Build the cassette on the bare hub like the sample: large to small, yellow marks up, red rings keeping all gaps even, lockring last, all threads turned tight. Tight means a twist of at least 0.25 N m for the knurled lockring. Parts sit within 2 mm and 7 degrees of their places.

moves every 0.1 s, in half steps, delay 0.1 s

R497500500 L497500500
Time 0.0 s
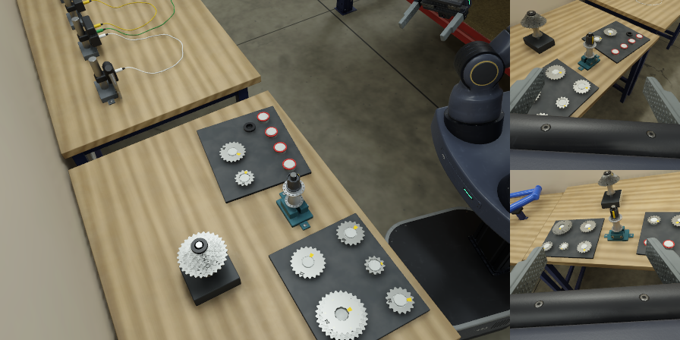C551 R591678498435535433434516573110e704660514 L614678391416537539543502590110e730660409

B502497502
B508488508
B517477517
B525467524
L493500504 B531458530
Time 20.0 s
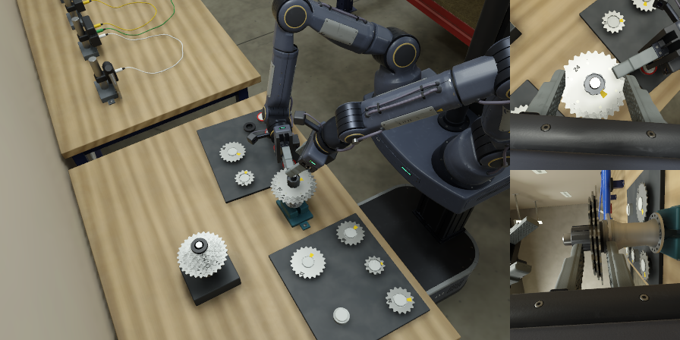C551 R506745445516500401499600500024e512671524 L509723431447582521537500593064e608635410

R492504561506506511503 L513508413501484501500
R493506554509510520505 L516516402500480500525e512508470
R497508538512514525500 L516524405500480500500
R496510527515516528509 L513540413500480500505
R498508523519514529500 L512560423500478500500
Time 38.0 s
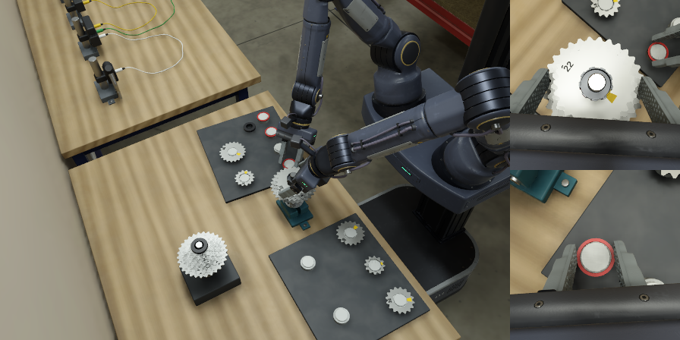C551 R505772471474585453413500549040e532648517 L507743435451581531552500585099e594644402

R501490501 L501458501e523488502
R503478500 L508438497499498501500
R503464500 L518428490500496500500
R503444494 L538444478500490500494
R504422484501500499500 L564476459499482499500
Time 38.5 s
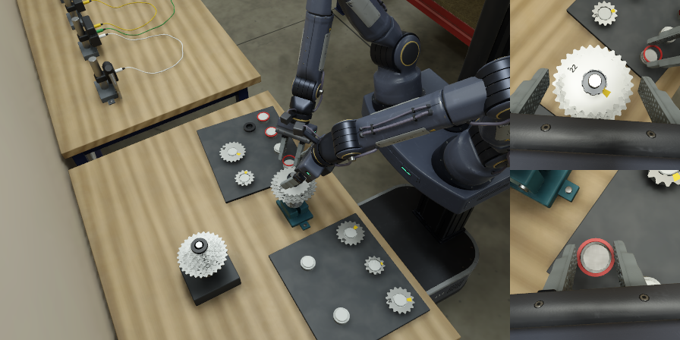C551 R505765470474584453413500549040e537643524 L511729432449581528549500587099e606638404

R504408476504500498500 L584504450500478497490
R503402470504500498500 L586514447500476497500
R505406466503500497500 L582526448498476496491
R505410460503498497500 L574544451498474496500
R506420445503498497500 L565562457498474496500
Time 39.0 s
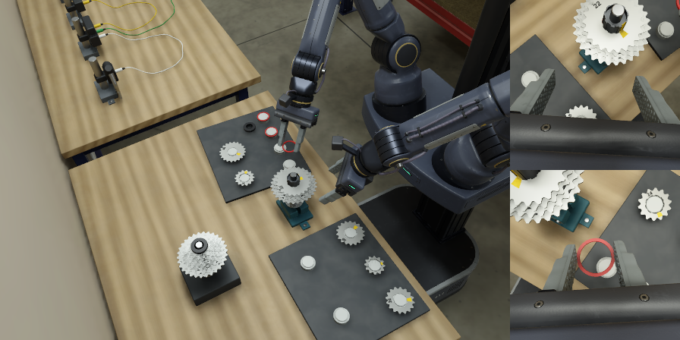C551 R506739462476587456413500549040e547638541 L533734418446583516528500596086e623634405

R507440426504500498500e499494466 L550578468500474497500
R506462412504500498500e482500444 L538588478500476497500
R506482404504500498500e471508431 L532594481498476496500
R506498415 L524584484497480497500
R507504429501500499500 L520574491499486499500
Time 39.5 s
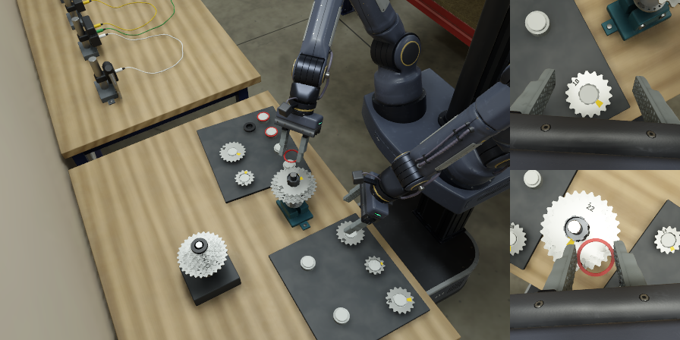C551 R507731439478589460413500549040e543640527 L542758411447584503506500600086e608638402

R504510452 L514554494500490500500
R502516477 L507534498
R501514496 L503518503
hold
L501500501
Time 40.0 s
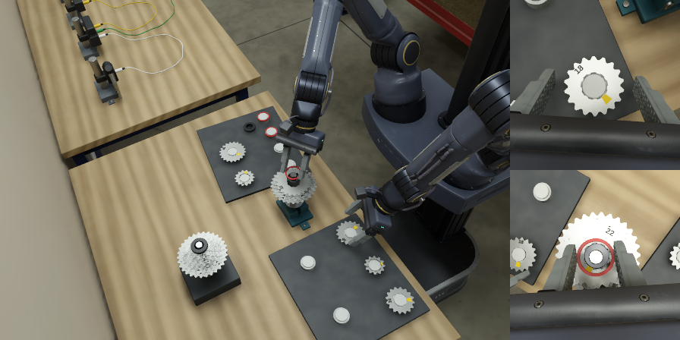C551 R507734432478589460413500549040e540642520 L544767410447585501501500600086e600643398

hold
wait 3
R500498503
hold
hold
hold
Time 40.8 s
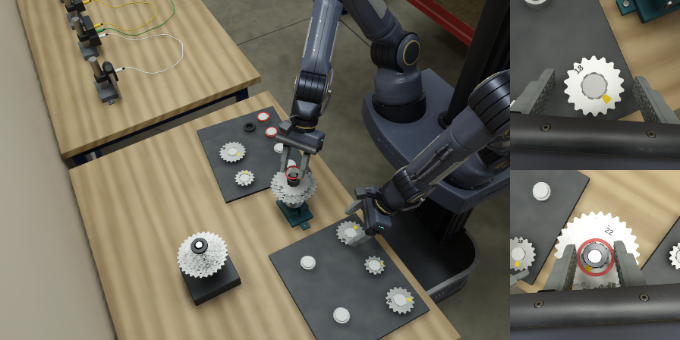C551 R507734432478589460413500549040e540642521 L544767410447585501502500600086e600643398

R501502501
R503506500
R503510500
R500510500
R500510500
R501508501
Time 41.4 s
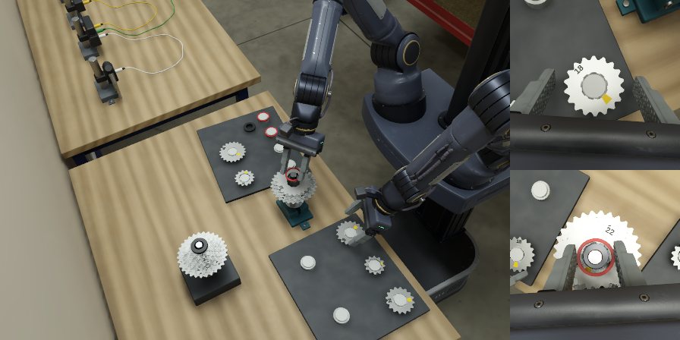C551 R507736432478589460413500549040e539642519 L544767410447585501502500600086e600643398

R501508501
R501506501
R501504501
R503502503
hold
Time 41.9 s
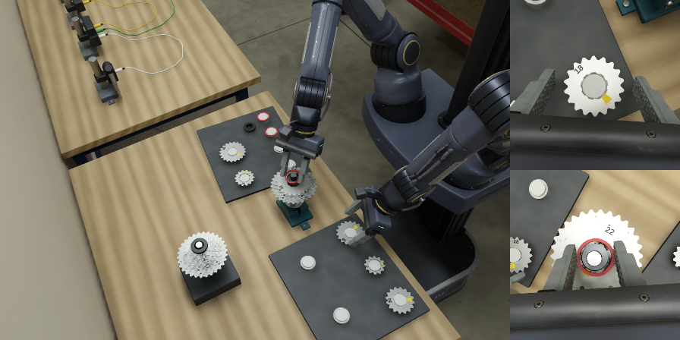C551 R507738432478589460413500549040e538643519 L544767410447585501502500600086e600643398

R501500501
R501504501497500503500
R501506501492500506500
R500504503489500506500
R501502501490498505500
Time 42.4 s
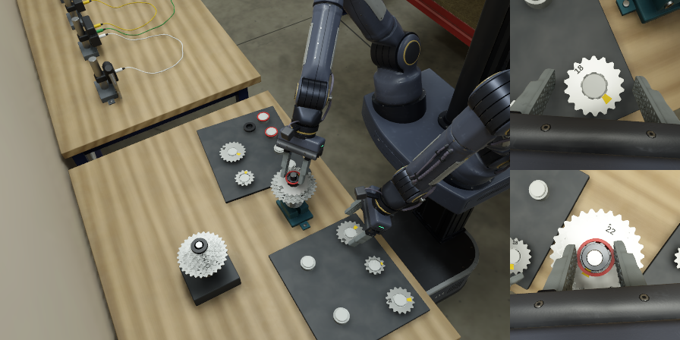C551 R507739432476587456413500549040e540642519 L544767410447585501502500600086e600643398

R501506501
R501508501499500501500
R501510501
R501510501
R501508501
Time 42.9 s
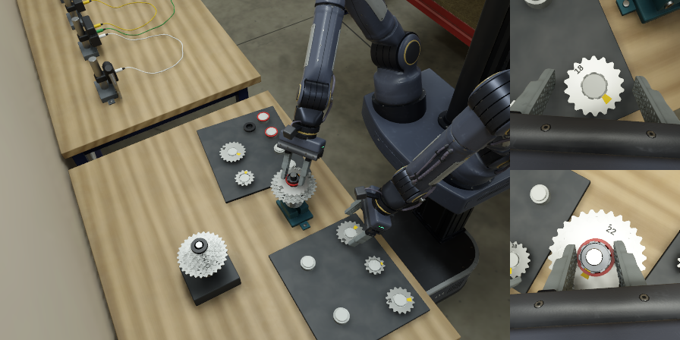C551 R507741432475585453412500548040e540642517 L544767410447585501502500600086e600643398

hold
hold
hold
R501498501500500500510
hold
hold
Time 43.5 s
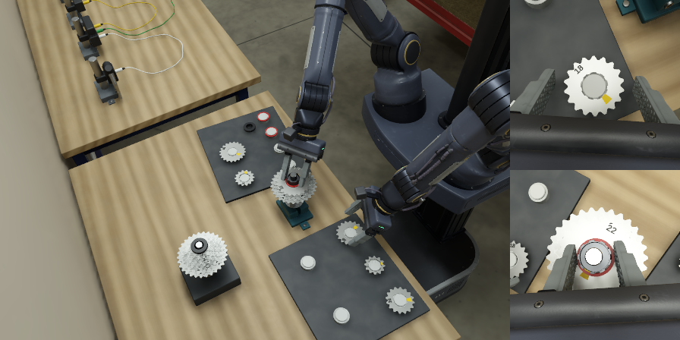C551 R507742432475585453412500548049e540642517 L544767410447585501502500600086e600643398

hold
R501482501
R501456501
R493438510499502501507
R482434525499506501500
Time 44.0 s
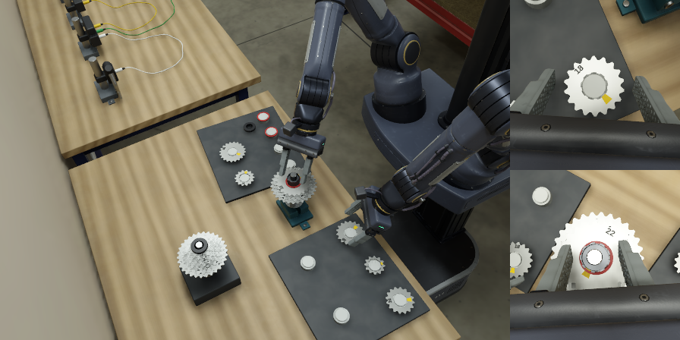C551 R506734433474584453413500549057e541640522 L544767410447585501502500600086e600643398

R467454546500510500515
R449484568500514500500
R438508579499516501514
R436520582499516501500
R434528581499518501507
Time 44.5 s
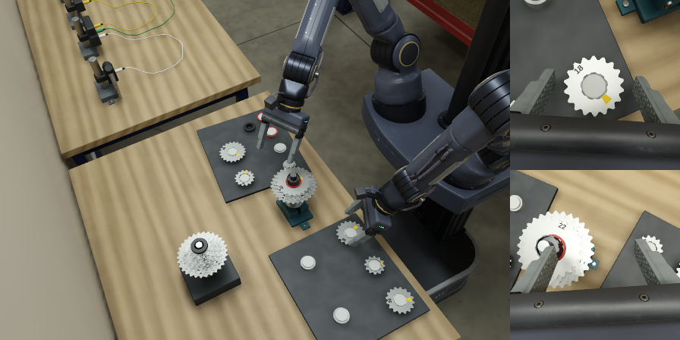C551 R492731451468584456420500559085e543640534 L544767410447585501502500600086e600643398

R437536575499518501500e492506514
R440546572497518503500
R445554567497516503500
R445562567499518501500
R446564562499518501500
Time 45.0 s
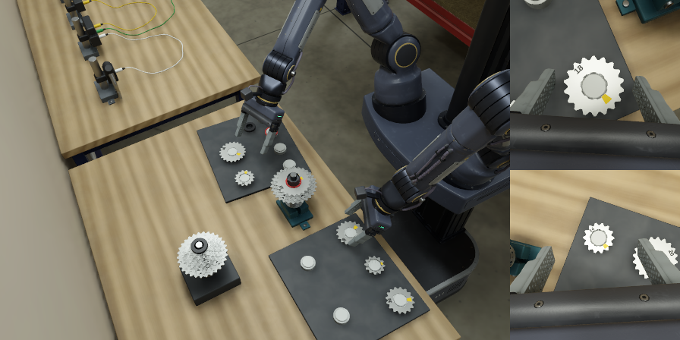C551 R476744470460583461430500572092e538643537 L544767410447585501502500600086e600643398

R446566562499518501500
R448562561500516503500
R453558555500514503500
R464552543499512501500
R478542529499508501500
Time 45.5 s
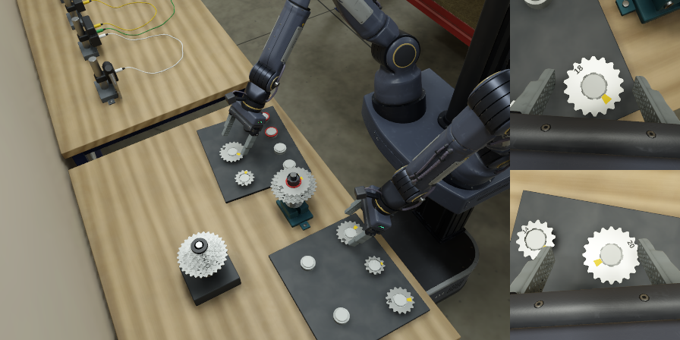C551 R462762485454582466441500581092e528651534 L544767410447585501502500600086e600643398

R489532514
R497518503501502501500
hold
hold
hold
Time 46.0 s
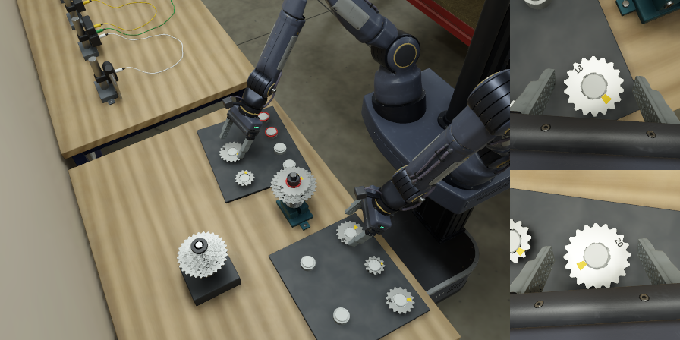C551 R460767487452581467443500582092e525654530 L544767410447585501502500600086e600643398

hold
hold
R503498500
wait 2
R500512497
R497526497
R499528499
R500520500
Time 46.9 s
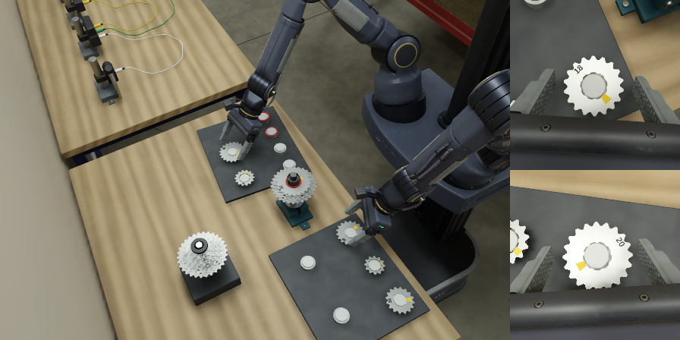C551 R460770486452582467443500582092e523656526 L544767410447585501502500600086e600643398

R501508501
hold
hold
R501498499500500500460
R501498499500500500460
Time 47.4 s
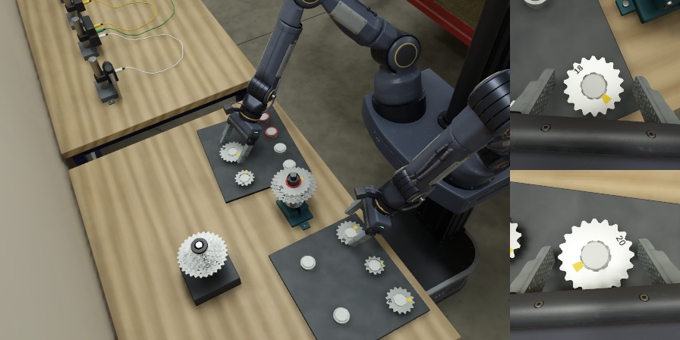C551 R460772486452582467443500582092e522657525 L544767410447585501502500600086e600643398

R501498501500500500460
R501498501
R503498500500500500460
R503498500500500500490
R501498501500500500490
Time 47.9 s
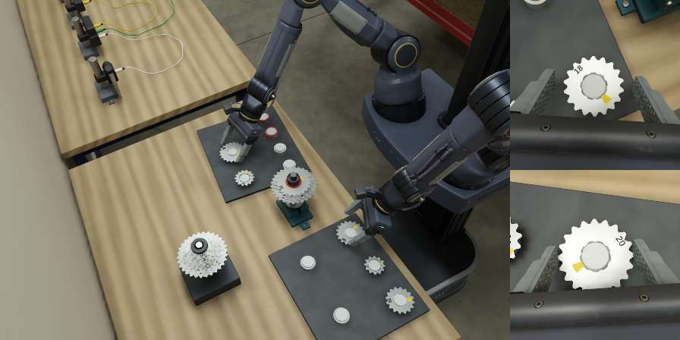C551 R460772486452582467443500582082e522657526 L544767410447585501502500600086e600643398

R501492501500500500490
R503484500
R503470500
R507458496500498500500
R521442478500488500500
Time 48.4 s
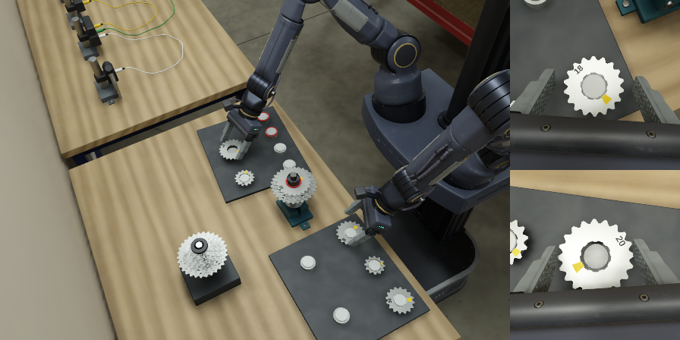C551 R460766486453582467443500582082e525654530 L544767410447585501502500600086e600643398

R539432459501476499500e524484570
R550428448501468499500e523490569
R552430445500466497500
R555432442500466497500
R555434442501466499500
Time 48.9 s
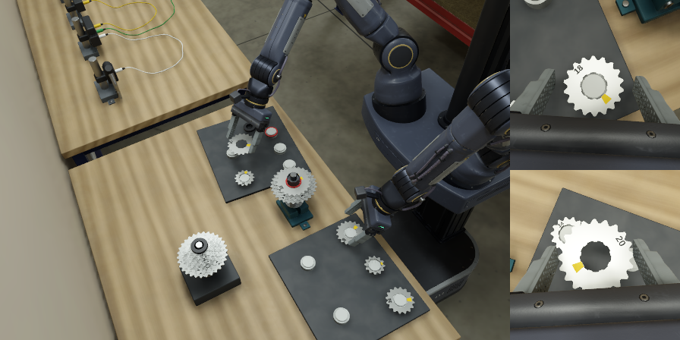C551 R473748472465583457422500563082e532650546 L544767410447585501502500600086e600643398

R556436441503466497500
R556436441503466497500
R558444436501466499500
R561456433501466499500
R565470429501466499500e484506474
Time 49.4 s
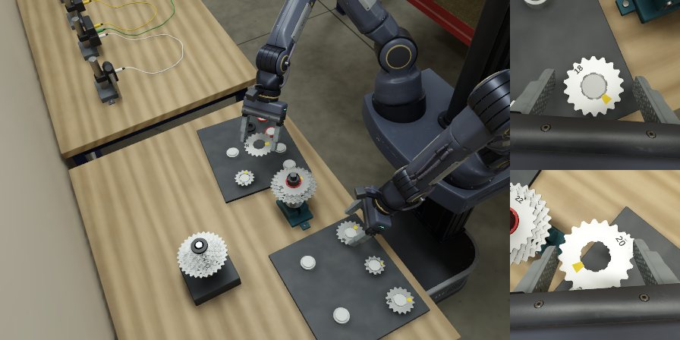C551 R488732455481585450406500535082e533650548 L544767410447585501502500600086e600643398

R566480425503464500500
R566492425503466500500
R565498426503468500500
R554504441503474500500
R544508454501480499500
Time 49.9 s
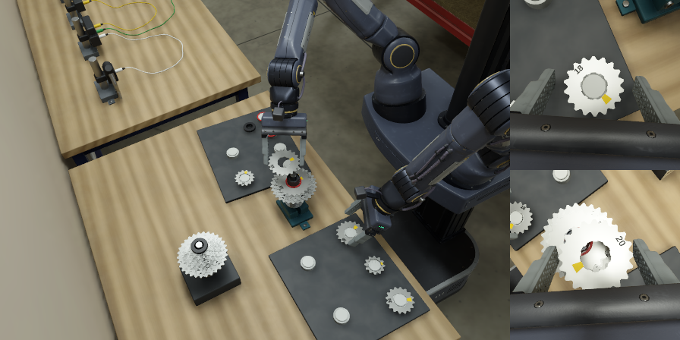C551 R505731436497586449400500505082e526654537 L544767410447585501502500600086e600643398

R526512472500488500500 L501498501
R511516491
R503510500
R501502501
hold
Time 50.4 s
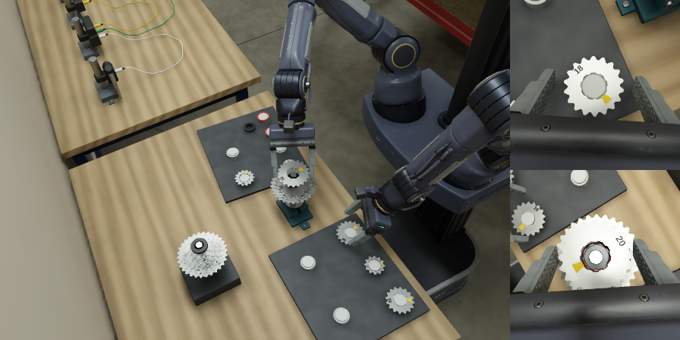C551 R508734432500586449400500500082e523656533 L544767410447585501502500600086e600643398

hold
hold
hold
R500500503
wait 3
R504500501
R504504501
R501508501500498500500
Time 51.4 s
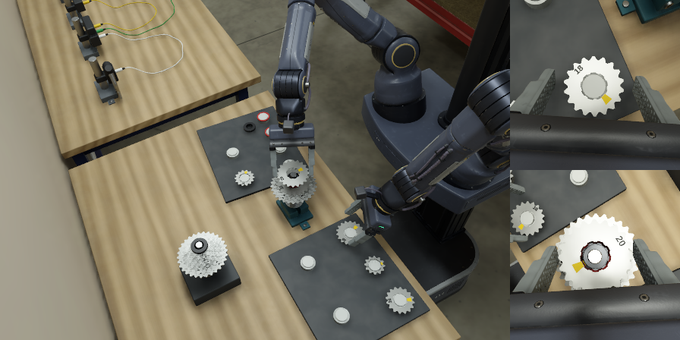C551 R508734432500586449400500500082e523656534 L544767410447585501502500600086e600643398

R500510500
R500508500
R501508501
R503508503
hold
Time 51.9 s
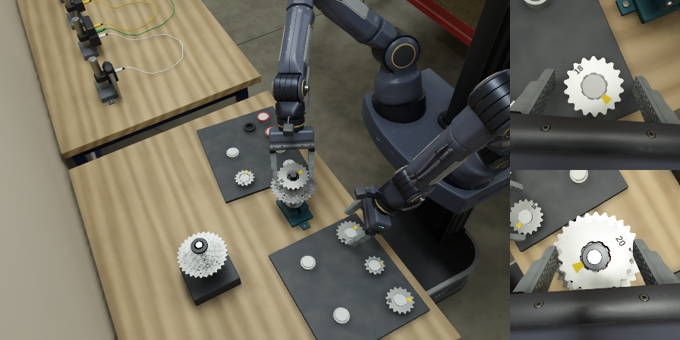C551 R508737432501586449400500499082e522657533 L544767410447585501502500600086e600643398

R501502501
R501502501
R503502503
R503502503
R501502501497500500500
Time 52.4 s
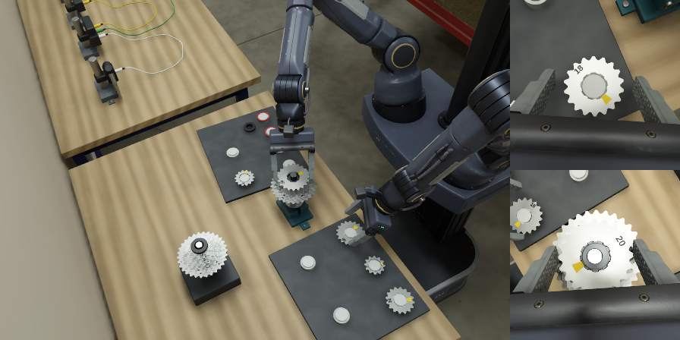C551 R508738432501586449400500499082e522657533 L544767410447585501502500600086e600643398

R501504501490500499500
R501504501487500499500
R501502501489500500500
R501504501
R501508501
